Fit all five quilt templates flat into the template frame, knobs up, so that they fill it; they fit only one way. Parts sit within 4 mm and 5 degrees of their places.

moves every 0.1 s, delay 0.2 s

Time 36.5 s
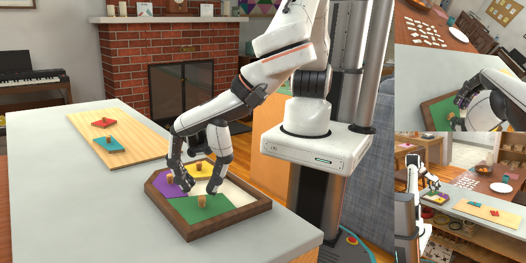C520 R502574384498600501407498537029t521540677i533590678m509591678r486560585l469559577e575469464

R467496544
R466499545501502500500r500500503l501500502
R467499544r500500502l500500502
R466499545l500501502
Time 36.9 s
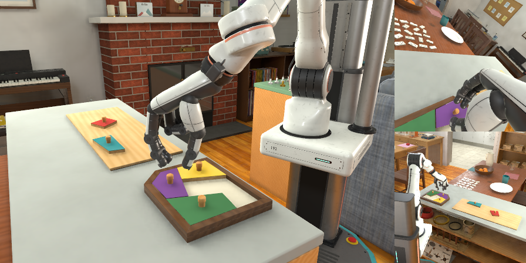C520 R488569401499600500407499538030t521540676i533592678m509593678r486557592l470555582e574465474

R467499545500501501500
R467499545500502501500
R467499544
R467499543
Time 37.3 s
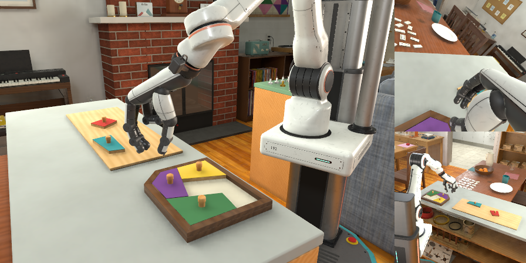C520 R473569420500600500408500539030t521540676i533592678m509593678r486557594l470556585e571463481

R466499544501501501500
R466499544501502501500
R467499543500502501500
R468499543
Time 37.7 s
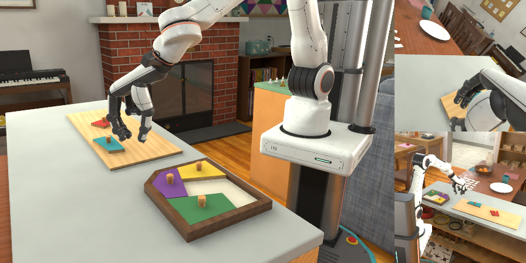C520 R458569439500600501409500541030t521540676i533592678m509593678r486557594l470556585e567463486

R468500543501501501500
R470503540501501501500
R472506536500501501500
R480509527
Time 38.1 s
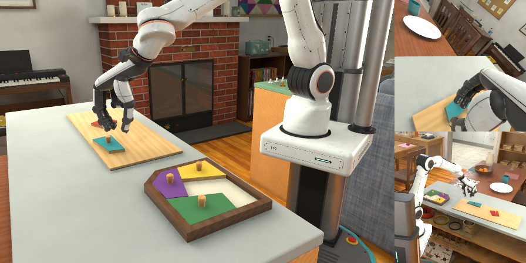C520 R443569457501600501409501542030t521540676i533592678m509593678r486557594l470556585e561465489

R488511517501501501500
R495509507
R499505502
R500501500
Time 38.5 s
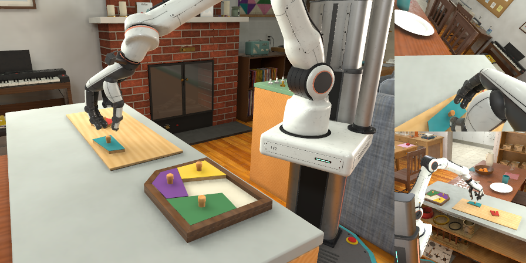C520 R433573469501600500410501543030t521541676i533592678m509593678r486557594l470556585e555467491

R501500500
hold
hold
hold
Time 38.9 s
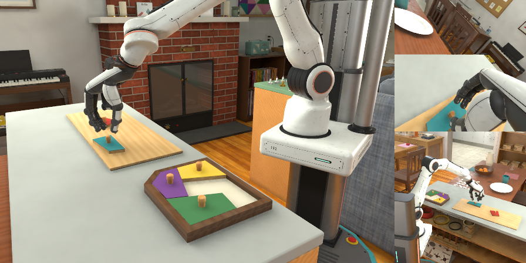C520 R433574470501600501410500543030t521541676i533592678m509593678r486557594l470556585e554468491

hold
R501499499
R502499499
hold
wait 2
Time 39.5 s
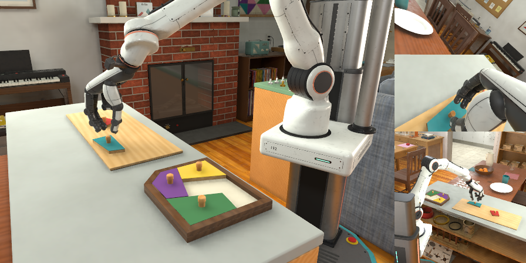C520 R433574469500600501410500543030t521541676i533592678m509593678r486557594l470556585e554468491

R500509501t500504500i500496500m500495500
R499518501499500501500
R500519501t500504500i500496500m500495500
R500512501t500504500i500496500m500495500
R501506501i500496500m500495500
